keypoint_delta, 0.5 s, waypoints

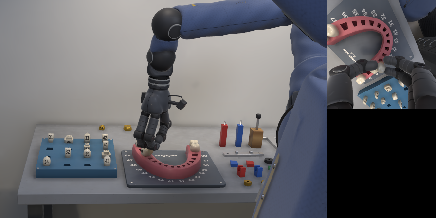R 8 538 1368, -2 100 0, -46 -1 -89, 13, tips 0 -20 159, 15 14 159, -15 18 160. Base. Camera 1420, 2 30 95, 100 -7 0

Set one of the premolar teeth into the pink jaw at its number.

R500510501495500487507500511t500503499i500501500m500495498 B500500500
